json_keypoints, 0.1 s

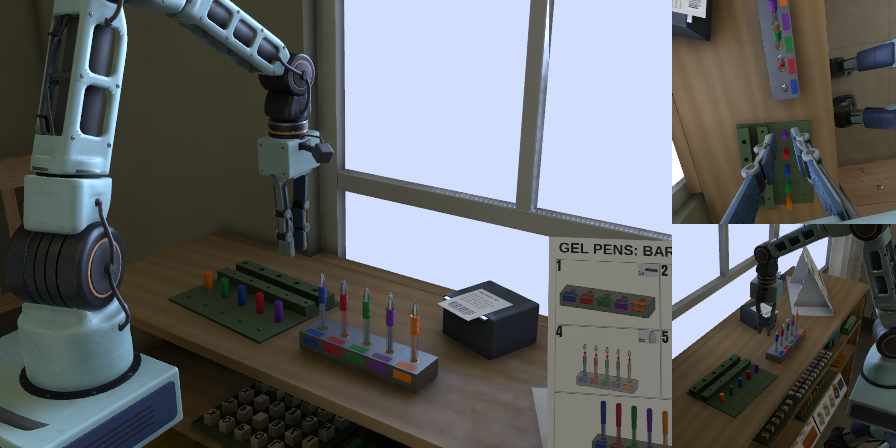R 457 -20 173, 0 -1 -100, -100 -4 0, 24. Camera -509 -759 644, 78 52 -34, 56 -83 -1
{"arm": {"points": [456.9, -19.7, 292.8, 479.2, -19.5, 172.9, 435.0, -21.5, 172.8]}}

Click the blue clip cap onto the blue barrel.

{"arm": {"points": [462.8, 14.6, 273.8, 482.7, 25.6, 154.0, 443.9, 4.5, 153.7]}}
